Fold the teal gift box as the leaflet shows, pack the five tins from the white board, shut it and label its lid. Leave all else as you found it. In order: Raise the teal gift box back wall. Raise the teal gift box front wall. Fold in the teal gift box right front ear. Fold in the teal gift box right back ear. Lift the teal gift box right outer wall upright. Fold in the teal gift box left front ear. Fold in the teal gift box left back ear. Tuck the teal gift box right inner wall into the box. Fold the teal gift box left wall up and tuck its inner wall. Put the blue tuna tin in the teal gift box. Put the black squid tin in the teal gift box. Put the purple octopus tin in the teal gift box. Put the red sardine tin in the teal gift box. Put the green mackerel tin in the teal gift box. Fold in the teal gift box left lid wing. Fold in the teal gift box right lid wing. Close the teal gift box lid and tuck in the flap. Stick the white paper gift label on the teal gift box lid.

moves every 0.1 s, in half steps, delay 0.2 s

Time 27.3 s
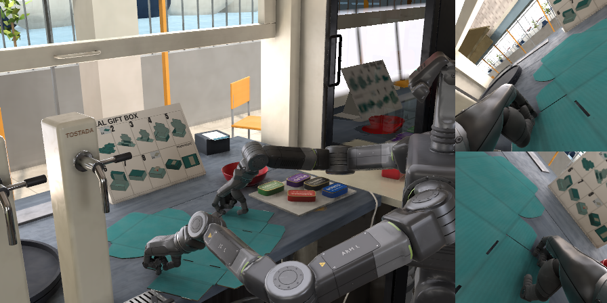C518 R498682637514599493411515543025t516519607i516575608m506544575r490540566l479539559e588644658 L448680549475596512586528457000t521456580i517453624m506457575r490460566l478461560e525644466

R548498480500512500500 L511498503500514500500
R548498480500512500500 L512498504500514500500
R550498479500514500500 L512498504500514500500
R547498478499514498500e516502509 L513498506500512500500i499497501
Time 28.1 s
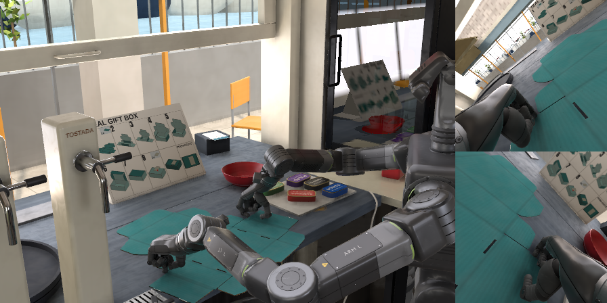C518 R517682629512599491420515558025t516519607i516574608m506544575r490540566l479539559e596647662 L452680551478596516578528443000t521456580i517452625m506457575r490460566l478461560e526643464

R547498476500512500500 L515498506500514500500i499496501
R547498476499512498500 L515498506500514500500
R547498476499512498500 L515498506500512500500
R547498476499512498500 L517498507500512500500
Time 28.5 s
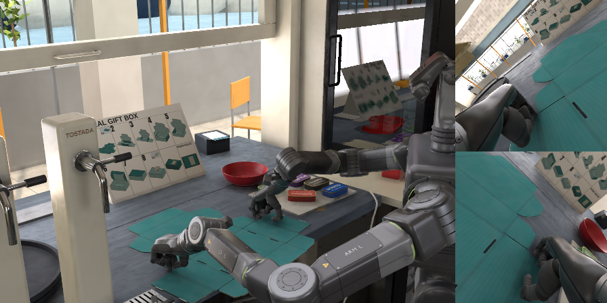C518 R526682625511599490425515565025t516519607i516574608m506544575r490540566l479539559e599649663 L455680553479596518572528437000t521456580i517452624m506457575r490460566l478461560e526643463

R544498475500512500500e504504501 L517498507500512500500
R535500480500510500500e501496502 L515498506500510500500i499496501
R525498485e499492503 L510498505500506500500
R515498493499502498500e499494503
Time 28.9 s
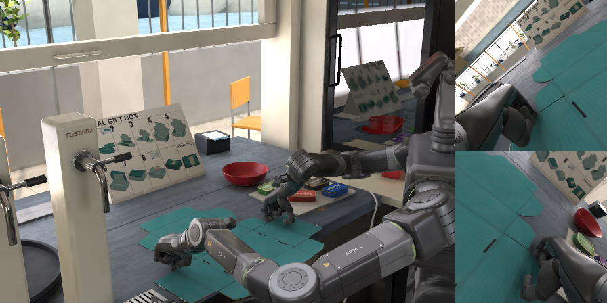C518 R534683620510599489431515571025t516519607i516574608m506544575r490540566l479539559e600649663 L457680554481596520567527431000t521456580i517452625m506457575r490460566l478461560e526642462

hold
hold
hold
hold
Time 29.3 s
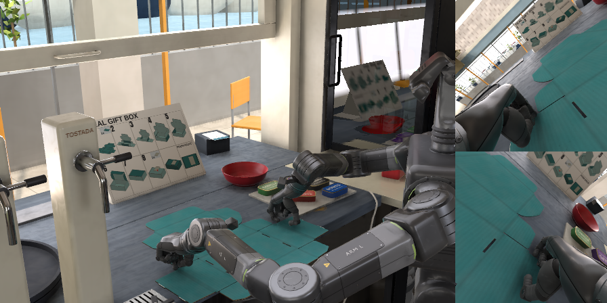C518 R537683619511599489432516572025t516519607i516574608m506544575r490540566l479539559e600649664 L458680554481596520566527430000t521456580i517451625m506457575r490460566l478461560e526642462

R495472497e487472504 L501472496
R487448500e475442508 L506448492500502500500i499497501
R470436510e470422510 L535444486500508500500i500499500
R453446522497500497500e473428507 L575466485497516499500i500501500
R432462537496500495500e472452497 L602484485497520499500
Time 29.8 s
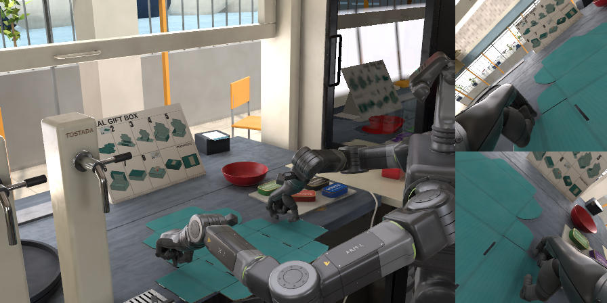C518 R535676619511599489432516572025t516519607i516574608m506544575r490540566l479539559e597640665 L459674554481596520565528429000t521456580i517450625m506457575r490460566l478461560e526639459

R419478548494500496500e474472492 L614490487497520499500
R410488553494500496500e467484484 L618496488497520497500
R409490556494500496500e463486478 L617496491497522497500e525488454
R411490555494500496500e457486472 L616498489497522497500e523486456
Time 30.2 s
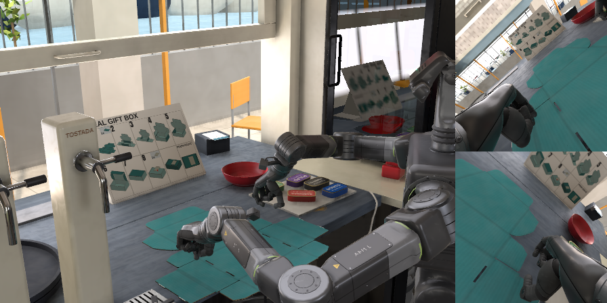C518 R521670626514598486433520572025t516519607i516574608m506544575r490540566l479539559e591632664 L478671551484597521556526421000t521456580i517452625m506457575r490460566l478461560e531638449

R411490555495500497500e454482469 L618496488497522497500
R411490555495500497500 L618498488497522497500
R410490553495500497500 L616496489497522497500
R414494552495500497500 L612500488497520497500
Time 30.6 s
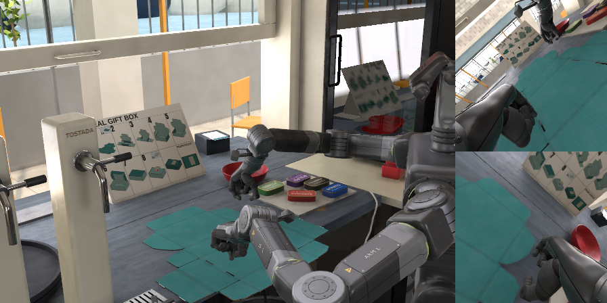C518 R503668637518597481434526570025t516519607i516574608m506544575r490540566l479539559e582629657 L501670549488597521544524414000t521456580i517452625m506457575r490460566l478461560e536636441

R419498548497500497500 L606502490497520497500
R444518535 L580518492497514499500
R470536518500500500500 L551538496499510498500
R492536507 L527546497
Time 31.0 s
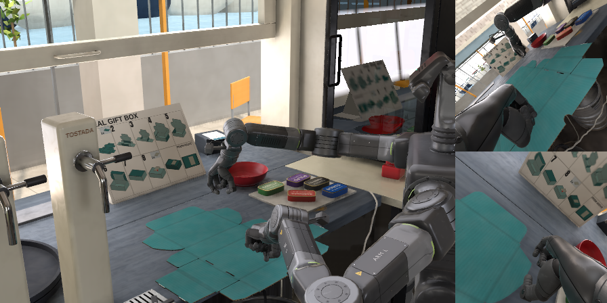C518 R486667646521595478435531569025t516519607i516574608m506544575r490540566l479539559e570624645 L522671547492598520533522408000t521456580i517452625m506457575r490460566l478461560e540636437

L511540501
L503532503
R503500501 L501526502
R503512501 L503524501
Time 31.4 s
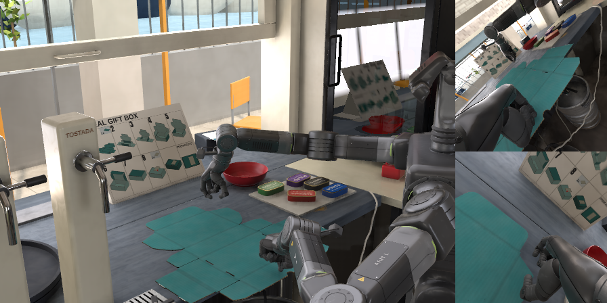C518 R484673648521595478435531569025t516519607i516574608m506544575r490540566l479539559e569626644 L526679546493598520530521407000t521456580i517452625m506457575r490460566l478461560e541639436

R504526499 L502520499
R505534496 L502514499
R507532496 Li500501500
R510522492
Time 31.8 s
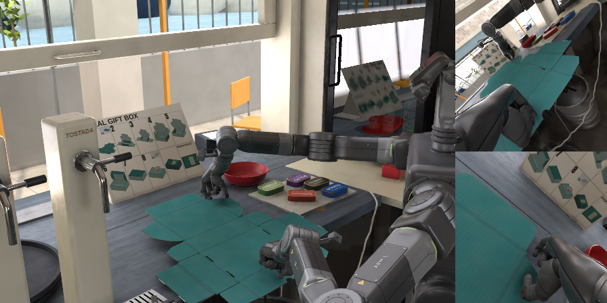C518 R484676648521595478435531569025t516519607i516574608m506544575r490540566l479539559e569629644 L526683547494598520530521407000t521456580i517452625m506457575r490460566l478461560e542641436

R515510487
R520502483t500500499
R521500480
R521498480t501500499
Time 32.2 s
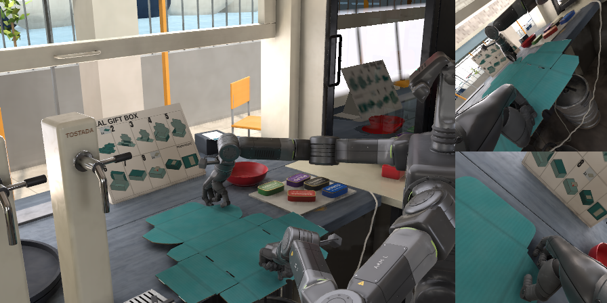C518 R486680646521595478435530569024t516519607i516574608m506544575r490540566l479539559e572632646 L526684547494598520530521407000t521456580i517453624m506457575r490460566l478461560e542641436

R519498481t501500500
R513498487t502500500
L503500501i500498501
R504498499
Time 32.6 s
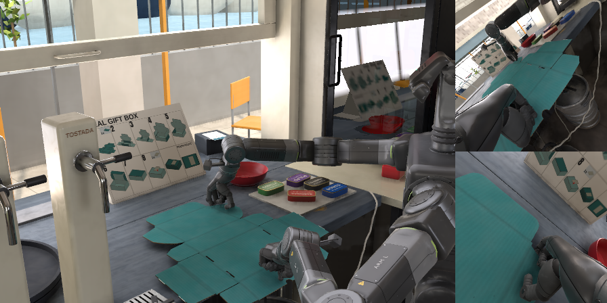C518 R489680642521595478435530569024t517520606i516575608m506544575r490540566l479539559e574633649 L526684547494598520530521407000t521456580i517454624m506457575r490460566l478461560e542641436

hold
Rt500500501i500499499 Li499497501
R502498499 L500494500498502501500
R504492499 L495480497496504499500
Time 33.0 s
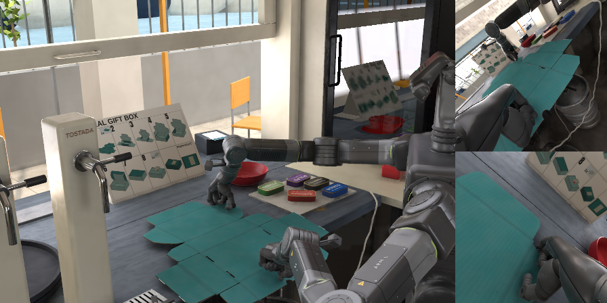C518 R489680642521595478435531569024t518520606i516575608m506544575r490540566l479539559e574633649 L526684547494598520530521407000t521456580i518454624m506457575r490460566l478461560e542641436

R503490497 L489466497496506499500i499497501
Rt499499500 L486462496496506499500
L482462502498506501500i500499500
R503496501t499500500 L473464513505502503500i500501500
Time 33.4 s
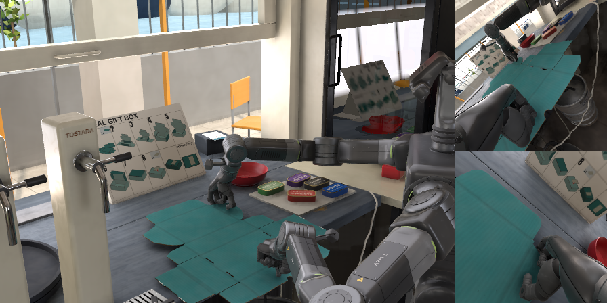C518 R490679641521595478435531569024t517520607i516574607m506544575r490540566l479539559e574633649 L524679546495598518527519406000t521456580i517451625m506457575r490460566l478461560e540638436

L462470532516498505500
L451484548528494509500i500501500e490516520
Rm500500499 L444494559535490511500
L441500562538486513500
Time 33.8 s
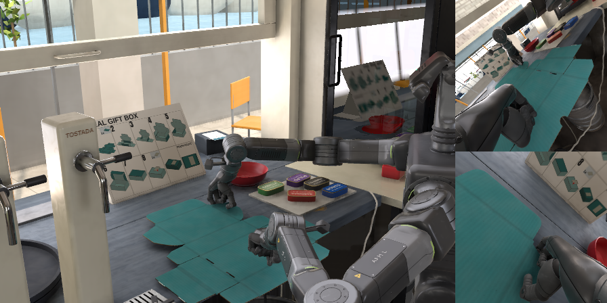C518 R490679641521595478435531569024t517520607i516574607m506544575r490540566l479539559e574633649 L516674551491596527527528408000t521456580i517451625m506457575r490460566l478461560e538638439

L443500563538486513500
L445504563538486513500
L456512551534490512500
Rm500500501 L475526527522494509500
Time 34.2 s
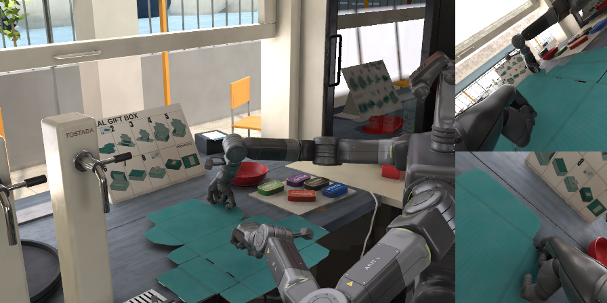C518 R490679642521595478435531569024t517520607i516574607m506544574r490540566l479539559e574632649 L504674564481586548531552420000t521456580i517452625m506457575r490460566l478461560e537648445

L492532509513498506500
L502528499
L504522499
L502520499
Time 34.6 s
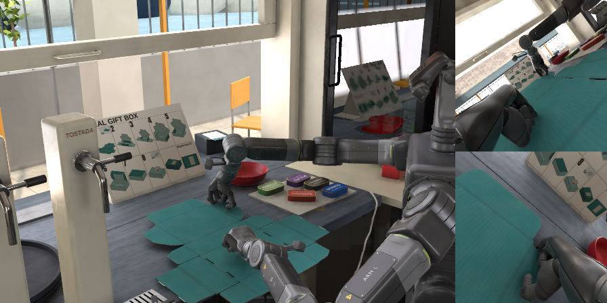C518 R490679642521595478435531569024t517520607i516574607m506543574r490540566l479539559e574633649 L500679568476579557530561427000t521456580i517452625m506457575r490460566l478461560e540657448

R502492499 L503520501500498500500
R503478497 Li500502499
R505462496503500503500 Li501503499
R506454494506500506500i500499500
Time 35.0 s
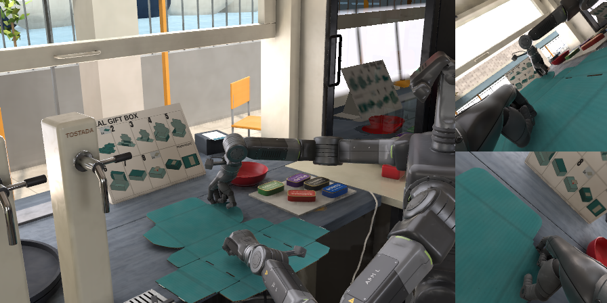C518 R490678641521595478435531569024t517520607i516574607m506544575r490540566l479539559e574632649 L501680568475578558530563428000t521456580i517449625m506457575r490460566l478461560e542659448

R509450491509500509500
R513444487512500511500
R516440486512500511500 Li500504499
R519436481513500513500
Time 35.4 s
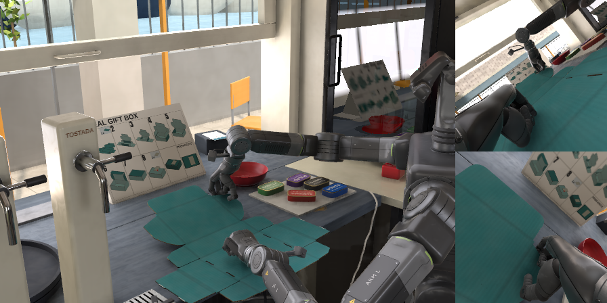C518 R491669640516597483433523571024t517520607i516575608m506544575r490540566l479539559e576629652 L500680568475578558530563428000t521456580i517449625m506457575r490460566l478461560e542659448

R523432475515500514500 Li500505499
R530430469518500515500 Li501506498
R536432463515500512500e511472513
R540434457
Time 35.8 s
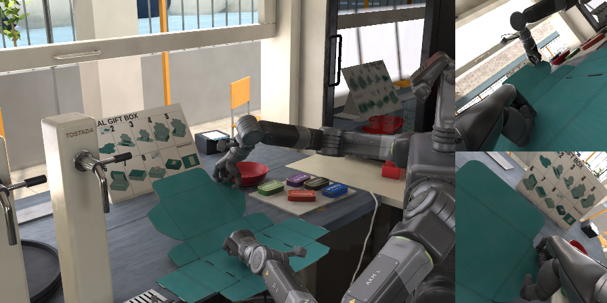C518 R495656635506600493432509573024t517520607i516575608m506544575r490540566l479539559e578626655 L500680568475578558530563428000t521456580i517450625m506457575r490460566l478461560e542659448

R545438451 Li501506498
R548444448i500498499e501466502 Li501506498
R553448444497500499500e504450505 L502518499i501507498
R556454441497500497500e505438503
